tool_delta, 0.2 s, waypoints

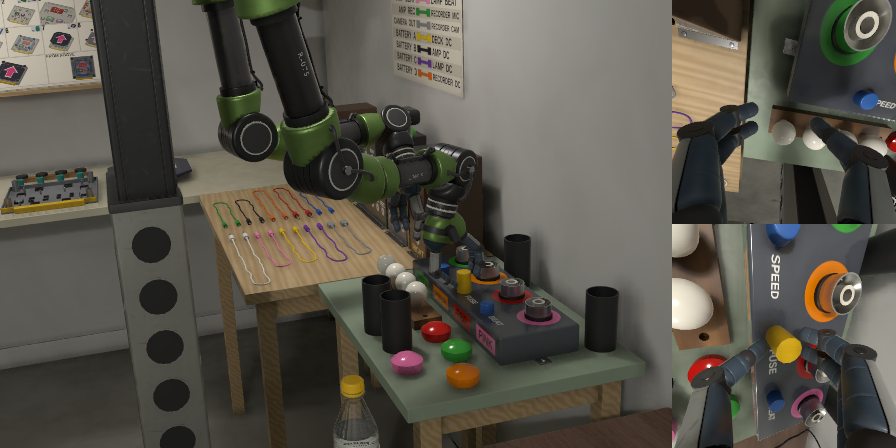R 217 621 1583, 35 92 16, 84 -38 39, 34, tips 0 -26 145, 12 25 147, -12 25 146. L 128 586 1799, 0 100 0, 37 0 -93, 57, tips 0 37 146, 12 -36 146, -12 -36 147. Base. Camera 713, -2 30 95, 100 6 0

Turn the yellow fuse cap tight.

R499500500501526435499t500500500i500500500m500500500 L500500500500500500501t500500500i500500500m500500500 B500500500
